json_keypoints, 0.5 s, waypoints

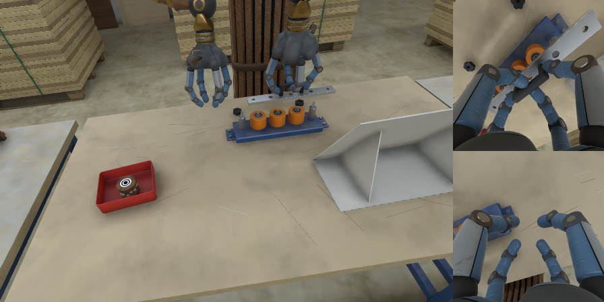R 537 -249 134, 29 -2 -96, -83 -51 -24, 51, tips 0 -35 179, 35 0 179, 0 35 179, -35 0 179. L 543 19 168, -1 1 -100, -13 99 1, 73, tips 0 47 179, 14 1 166, -1 -46 179, -15 1 167. Base. Camera 1288 -148 612, -72 -6 -69, -1 100 -8
{"right": {"points": [502.3, -246.8, 248.6, 566.1, -230.7, 142.1, 507.3, -267.0, 125.2], "thumb": [0.0, -35.4, 178.6], "index": [35.2, -0.1, 178.9], "middle": [0.2, 35.4, 178.8], "ring": [-34.5, -0.1, 178.9]}, "left": {"points": [543.5, 17.2, 288.3, 536.5, 64.7, 168.9, 549.1, -27.5, 167.8], "thumb": [0.0, 47.1, 179.1], "index": [13.7, 0.7, 166.1], "middle": [-0.7, -45.6, 179.0], "ring": [-15.1, 0.7, 166.7]}, "base": [0.0, 0.0, 0.000]}

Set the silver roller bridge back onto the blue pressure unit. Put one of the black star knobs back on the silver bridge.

{"right": {"points": [500.2, -283.6, 247.0, 559.7, -263.5, 138.5, 506.6, -310.3, 124.7], "thumb": [0.0, -36.2, 178.8], "index": [36.0, -0.1, 179.2], "middle": [0.2, 36.1, 179.2], "ring": [-35.4, -0.1, 179.2]}, "left": {"points": [547.0, -23.3, 264.3, 542.0, 15.5, 144.3, 552.6, -62.2, 144.4], "thumb": [-1.0, 18.1, 168.1], "index": [6.0, 1.8, 160.3], "middle": [0.3, -8.6, 163.0], "ring": [-7.1, 1.7, 161.8]}, "base": [0.5, 0.0, 0.000]}
